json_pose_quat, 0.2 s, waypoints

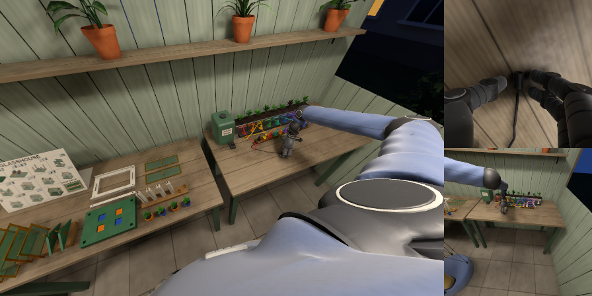R 602 -753 862, -1 -1 -100, -85 52 0, 35, tips 0 -30 177, 15 28 178, -15 28 178. Base. Camera 127 -42 1734, 61 -26 -75, -40 -92 0
{"arm": {"position": [0.602, -0.753, 0.862], "rotation": [0.004, 0.490, -0.872, 0.001], "gripper": 0.035, "thumb": [0.000, -0.030, 0.177], "index": [0.015, 0.028, 0.178], "middle": [-0.015, 0.028, 0.178]}, "base": [0.000, 0.000, 0.000]}

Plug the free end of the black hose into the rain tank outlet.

{"arm": {"position": [0.602, -0.752, 0.860], "rotation": [0.005, 0.489, -0.872, 0.000], "gripper": 0.034, "thumb": [0.000, -0.027, 0.177], "index": [0.015, 0.025, 0.178], "middle": [-0.015, 0.025, 0.178]}}
